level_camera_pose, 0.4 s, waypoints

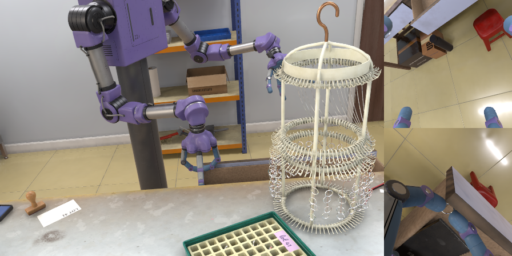R -38 743 1186, 0 100 0, 100 0 -3, 13, tips 0 -18 164, 145 0 158, 0 15 162, -142 0 161. L 415 560 1579, 22 64 -74, -96 1 -27, 195, tips 0 110 179, 110 0 179, 0 -110 179, -110 0 179. Camera 1458, -4 42 91, 99 11 0
R490686547500600500600500497013t500500500i500500500m500500500r500500500 L604640645522564426404501473195t500500500i500500500m500500500r500500500

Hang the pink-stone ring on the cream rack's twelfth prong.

R490686547500600500600500497000t500507496i488500510m500498497r506500505
